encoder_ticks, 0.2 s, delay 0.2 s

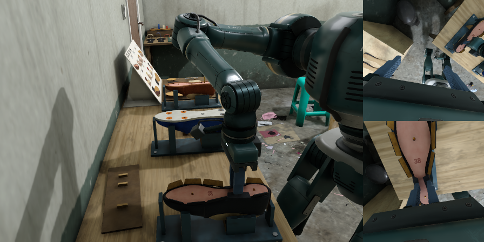R joints 103 15 -108 105 -82 73 -74, 389 -8 133, 1 0 -100, -34 -94 0, 18. L joints -11 129 44 113 -44 97 -135, 323 262 404, 0 0 -100, 0 -100 0, 110. Torso joints 370. Base. Camera 712 411 541, -38 -82 -43, -90 44 -5
3216,2224,818,3238,1118,2879,1204,18,1919,3512,2545,3334,1549,3148,513,110,370,0,0,2048

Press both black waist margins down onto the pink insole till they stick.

3196,2220,803,3227,1107,2871,1199,18,1916,3515,2545,3330,1548,3147,510,110,370,0,0,2048
